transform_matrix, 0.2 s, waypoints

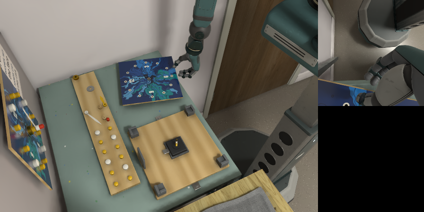R 359 324 39, 52 48 -70, -54 -45 -71, 27, tips 15 26 124, 21 68 126, 4 68 125. Base. Camera -269 813 840, 51 -31 -80, -53 -85 -1
matrix: 0.661 -0.539 0.522 0.359 -0.750 -0.455 0.480 0.324 -0.021 -0.709 -0.705 0.039; gripper: 0.027; thumb: 0.015 0.026 0.124; index: 0.021 0.068 0.126; middle: 0.004 0.068 0.125
base: 0.000 0.000 0.000

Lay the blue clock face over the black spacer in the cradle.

matrix: 0.668 -0.525 0.528 0.364 -0.744 -0.443 0.500 0.334 -0.029 -0.726 -0.687 0.033; gripper: 0.026
